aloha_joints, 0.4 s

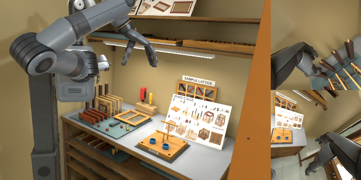R joints 99 139 -52 139 -58 82 -149, 301 -241 1440, 0 0 -100, 100 0 0, 96, tips 17 -13 122, 29 106 123, 6 107 125, -18 107 121. L joints -38 48 38 107 23 -103 100, 167 723 1111, 0 1 -100, 60 -80 -1, 38, tips 17 -19 123, 26 -74 125, 6 -74 125, -13 -40 66. Torso joints 856. Camera 94 -1093 1588, 22 93 -29, 98 -21 6
[-0.669, 0.834, 0.663, 1.865, 0.410, -1.793, 1.752, 0.40, 0.017, -0.019, 0.123, 0.026, -0.074, 0.125, 0.006, -0.074, 0.125, -0.013, -0.040, 0.066, 1.720, 2.421, -0.904, 2.420, -1.016, 1.425, -2.602, 1.00, 0.017, -0.013, 0.122, 0.029, 0.106, 0.123, 0.006, 0.107, 0.125, -0.018, 0.107, 0.121, 0.856]

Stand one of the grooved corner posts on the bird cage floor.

[-0.632, 0.850, 0.648, 1.773, 0.413, -1.774, 1.767, 0.40, 0.017, -0.019, 0.123, 0.026, -0.074, 0.125, 0.006, -0.074, 0.125, -0.013, -0.040, 0.067, 1.720, 2.422, -0.905, 2.420, -1.016, 1.425, -2.604, 1.00, 0.017, -0.013, 0.122, 0.029, 0.106, 0.124, 0.006, 0.107, 0.125, -0.018, 0.107, 0.121, 0.857]
